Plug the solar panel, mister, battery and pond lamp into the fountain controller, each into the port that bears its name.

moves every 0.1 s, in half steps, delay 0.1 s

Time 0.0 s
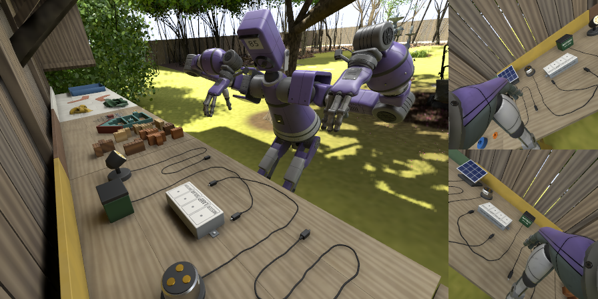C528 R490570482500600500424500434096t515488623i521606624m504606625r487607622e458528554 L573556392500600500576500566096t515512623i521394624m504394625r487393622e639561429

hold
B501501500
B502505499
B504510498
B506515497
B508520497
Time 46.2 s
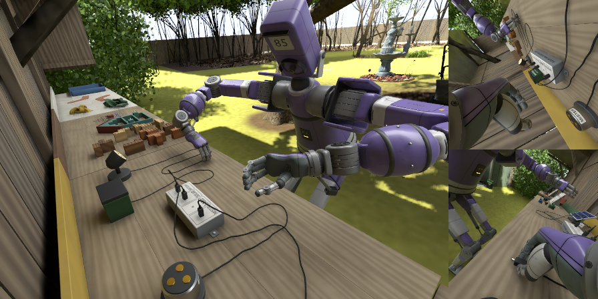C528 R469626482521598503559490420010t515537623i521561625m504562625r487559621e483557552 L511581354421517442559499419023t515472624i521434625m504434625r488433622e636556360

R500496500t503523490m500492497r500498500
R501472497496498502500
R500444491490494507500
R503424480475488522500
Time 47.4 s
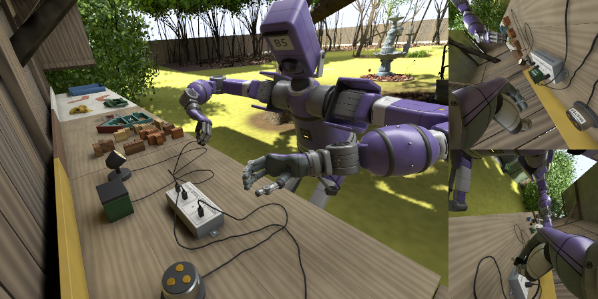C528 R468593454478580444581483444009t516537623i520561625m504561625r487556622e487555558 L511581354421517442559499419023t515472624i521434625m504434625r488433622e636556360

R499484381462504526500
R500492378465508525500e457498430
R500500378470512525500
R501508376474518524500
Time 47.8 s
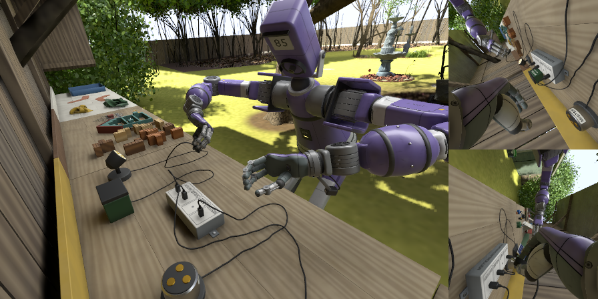C528 R468588427463555425583484447009t516537623i520561625m504561625r487556622e479554546 L511581354421517442559499419023t515472624i521434625m504434625r488433622e636556360

R502516373478522523500
R504526377482526523500
R503538384488532524500e486462345
R501548407493536526500
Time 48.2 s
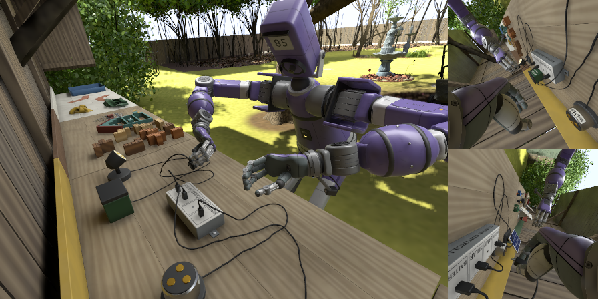C528 R467590400443534425577488437009t516537623i520561625m504561625r487556622e471551521 L511581354421517442559499419023t515472624i521434625m504434625r488433622e636556360

R503554431499534525500
R502548461503524519500
R502542481501514511500
R501526493500506504500
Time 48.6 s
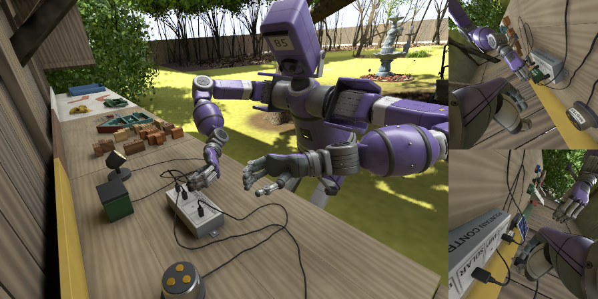C528 R467599385423521440561499421009t516537623i520561625m504561625r487556622e472549494 L511581354421517442559499419023t515472624i521434625m504434625r488433622e636556360

hold
hold
hold
hold
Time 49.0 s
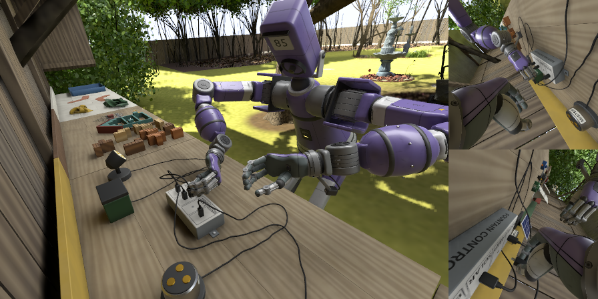C528 R467603384421519442559500419009t516537623i520561625m504561625r487556622e473551492 L511581354421517442559499419023t515472624i521434625m504434625r488433622e636556360

R500510500
R500520500
R500526500501500502500e496530502
R500526500e497532504
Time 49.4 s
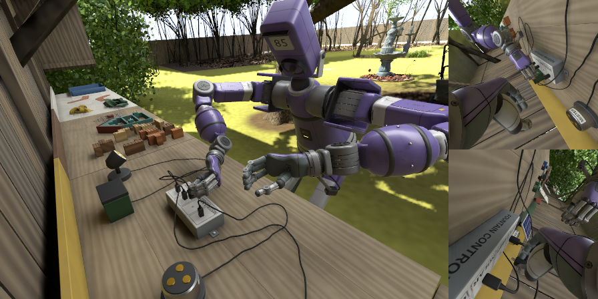C528 R467605384421519442559500419009t516537623i520561625m504561625r487556622e472553491 L511581354421517442559499419023t515472624i521434625m504434625r488433622e636556360

R498522501
R498518501
R500518500
R500514500
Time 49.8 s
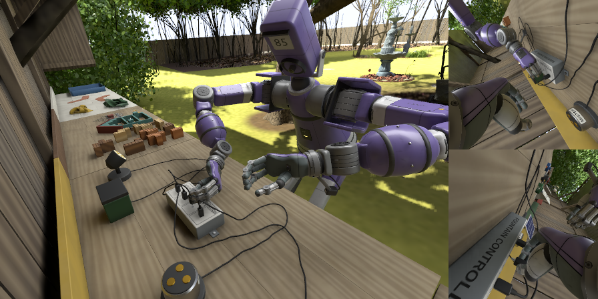C528 R467610384421519442559501419009t516537623i520561625m504561625r487556622e472558492 L511581354421517442559499419023t515472624i521434625m504434625r488433622e636556360

R500510500
R500510500
hold
hold
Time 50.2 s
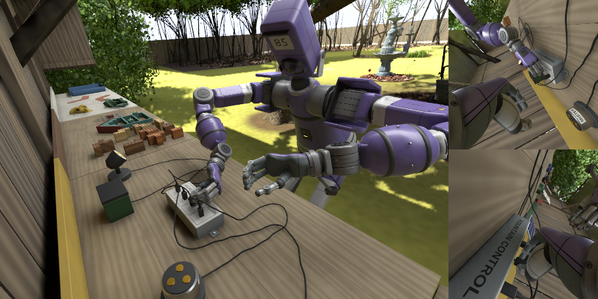C528 R467612384421519442559501419009t516537623i520561625m504561625r487556622e472560491 L511581354421517442559499419023t515472624i521434625m504434625r488433622e636556360

hold
hold
hold
R500508500t505534482i500477490m501488495r500499500
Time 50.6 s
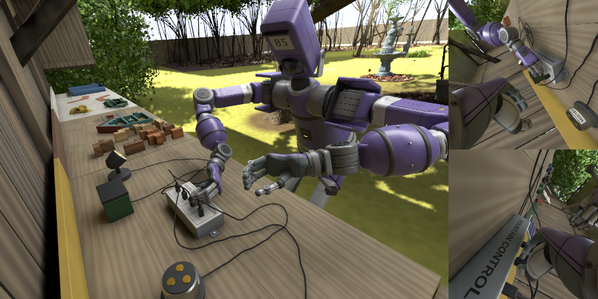C528 R467612384421519442559501419009t515537623i520561625m504561625r487556622e472560491 L511581354421517442559499419023t515472624i521434625m504434625r488433622e636556360

R498512501t506539477i500473488m501486494
R498518501t506540477r501493497
R497524504t506540476
R497528504i499472487m501485494
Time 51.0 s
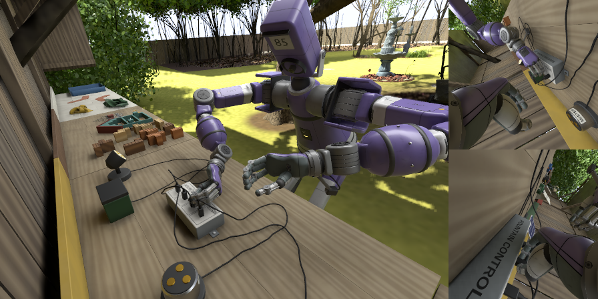C528 R467613384421518442559500419008t515537623i521561625m504561625r487556622e472562491 L511581354421517442559499419023t515472624i521434625m504434625r488433622e636556360

R496530505
R496534505
R494534505
Rt509541475i499471486m500484492
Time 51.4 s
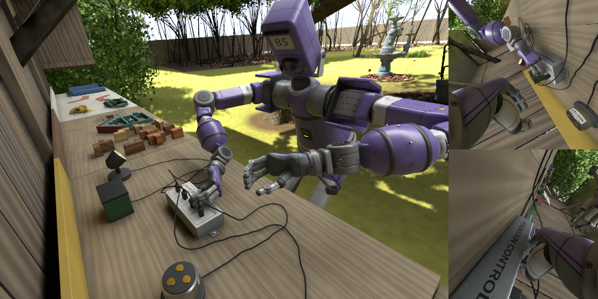C528 R467614384421517441559500420008t513537623i520561625m505561626r487556622e472564492 L511581354421517442559499419023t515472624i521434625m504434625r488433622e636556360

hold
L496502497
R496528505t509540477m500484493
R496522505t507531485i499479491m499489495r501497498
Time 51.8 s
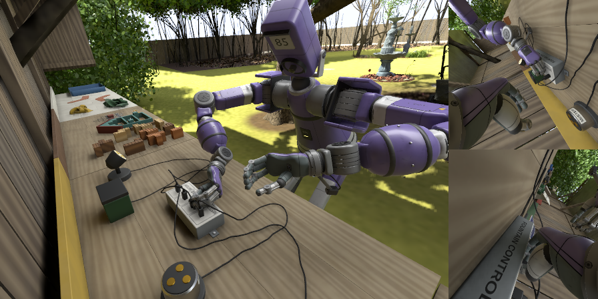C528 R467614384421517441559500420008t512538623i521561626m505561626r487557622e472564492 L511581354421517442559499419023t515472624i521434625m504434625r488433622e636556360

R496514502t504509497i499493497m499498498r500504499e500490496
R496506502t503493501i499504499m499504499r500509500
R502498504t503490502i499505500m500505500
R519486515t503489502i500504500m500504500r500507501
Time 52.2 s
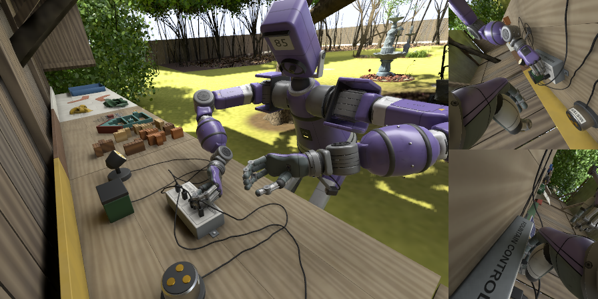C528 R467614384421518442559500419011t513536623i521563625m504563625r487560621e472563491 L511581354421517442559499419023t515472624i521434625m504434625r488433622e636556360

R538472530t501494501i500503500r500503500
R546448537t500499500i500501500m500501500r500501500e496452522
R544428538m500499500e498434526
R533414537i500499500
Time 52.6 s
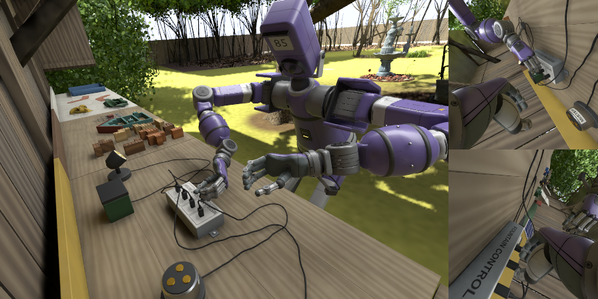C528 R474608390421519442559500420025t516527624i521567625m504567625r487567622e471557495 L511581354421517442559499419023t515472624i521434625m504434625r488433622e636556360

R522406534
R507414530e509434540
R495430530e507456548
R483450529e501484558
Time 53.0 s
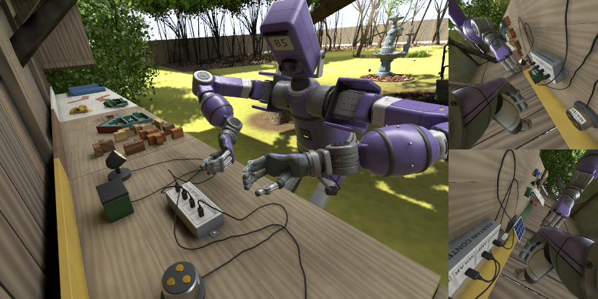C528 R479589397421519442559501420023t516528624i521566625m504566625r487567622e472542503 L511581354421517442559499419023t515472624i521434625m504434625r488433622e636556360

R475472526e500496552
R481486516e500500531
hold
hold
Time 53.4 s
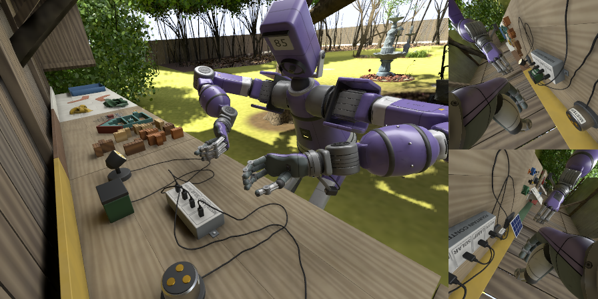C528 R475581403421519442559501420023t515528624i521566625m504566625r487567622e473540513 L511581354421517442559499419023t515472624i521434625m504434625r488433622e636556360

hold
hold
hold
hold
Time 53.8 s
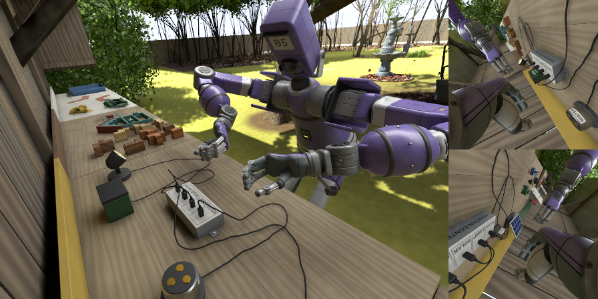C528 R475581403421519442559501420023t515528624i521566625m504566625r487567622e473540513 L511581354421517442559499419023t515472624i521434625m504434625r488433622e636556360

hold
hold
hold
hold
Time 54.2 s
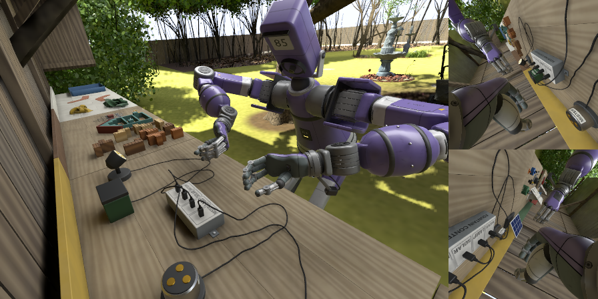C528 R475581402421519442559501419023t515528624i521566625m504566625r487567622e473540513 L511581354421517442559499419023t515472624i521434625m504434625r488433622e636556360

hold
hold
hold
hold
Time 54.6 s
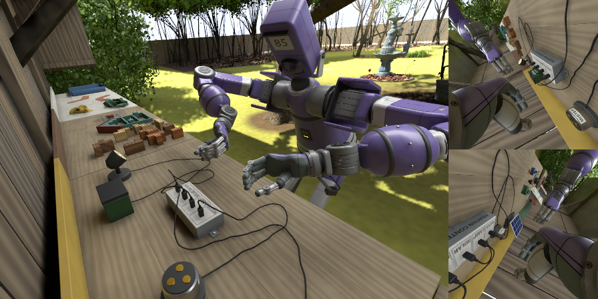C528 R475581402421519442559501419023t515528624i521566625m504566625r487567622e473540513 L511581354421517442559499419023t515472624i521434625m504434625r488433622e636556360

hold
hold
hold
hold
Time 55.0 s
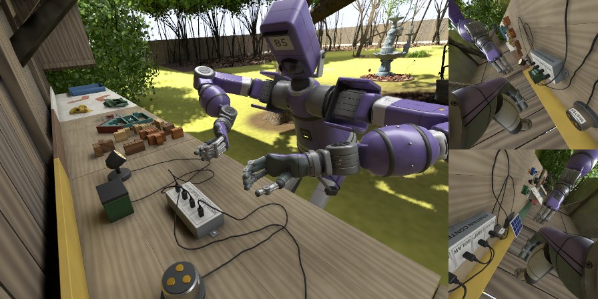C528 R475581402421519442559501419023t515528624i521566625m504566625r487567622e473540513 L511581354421517442559499419023t515472624i521434625m504434625r488433622e636556360

done
